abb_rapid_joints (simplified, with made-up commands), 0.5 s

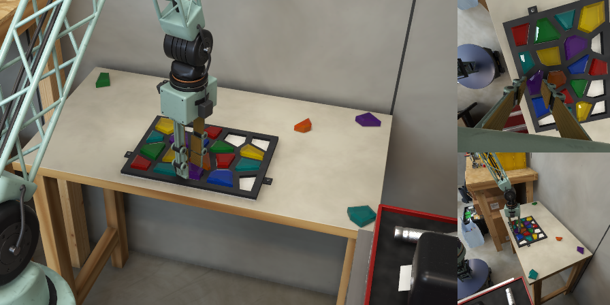R joints 13 39 122 1 19 98, 653 -146 899, 0 0 -100, 93 -38 0, 42. Torso joints 161. Camera -609 -572 1935, 77 20 -60, 27 -96 2
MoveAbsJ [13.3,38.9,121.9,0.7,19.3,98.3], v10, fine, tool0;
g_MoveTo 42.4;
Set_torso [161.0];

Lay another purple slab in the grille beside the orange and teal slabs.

MoveAbsJ [13.3,39.6,121.9,0.7,18.6,97.8], v20, fine, tool0;
g_MoveTo 57.4;
